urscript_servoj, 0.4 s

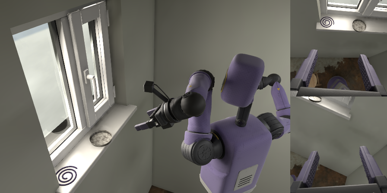R joints 18 61 25 99 -59 86 -64, 327 -270 1624, 47 83 -30, 86 -36 36, 68. L joints 150 -17 37 118 60 102 -90, 72 337 1782, 63 50 -59, 63 -77 3, 68. Torso joints 847. Camera -460 556 2233, 78 -32 -54, -38 -92 -1
servoj([0.3061, 1.0583, 0.4442, 1.7263, -1.0339, 1.4979, -1.1126]) # right
rq_move(0) # right
servoj([2.6174, -0.2964, 0.6529, 2.0680, 1.0425, 1.7823, -1.5783]) # left
rq_move(0) # left
set_torso([0.847])

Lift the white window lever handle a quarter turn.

servoj([0.3113, 1.0614, 0.4398, 1.7269, -1.0328, 1.4958, -1.1087]) # right
servoj([2.5358, -0.3147, 0.6835, 2.1406, 1.1216, 1.7472, -1.5574]) # left
